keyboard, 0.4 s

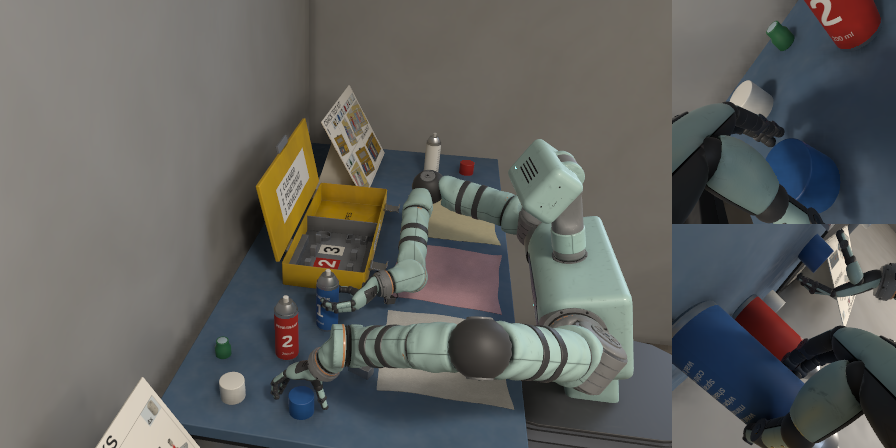R 0 857 1180, -96 9 27, -27 2 -96, 45, tips 14 9 105, 18 66 105, 4 66 105. L -52 913 910, 0 100 0, 94 0 -35, 81, tips 13 10 103, 18 -89 104, 3 -90 105. Base. Camera 946, 1 49 87, 100 -2 0

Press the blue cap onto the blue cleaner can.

R> f1 x15 L> f3
